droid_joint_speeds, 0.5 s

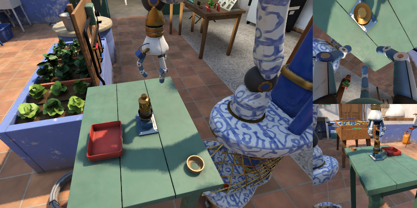R joints 20 8 6 97 -1 75 61, 455 -103 1017, 0 0 -100, 25 -97 0, 67, tips 0 -45 147, 34 20 147, -34 20 147. Torso joints 429. Base. Camera 572 439 1359, -16 -73 -67, -97 23 -2

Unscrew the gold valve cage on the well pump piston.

[-0.32, 0.12, -0.13, -0.21, 0.00, 0.09, 2.20, 0.59, 0.000, 0.007, -0.002, 0.000, 0.000, -0.001, 0.000, 0.001, -0.001, 0.000, 0.000, 0.000, 0.000]
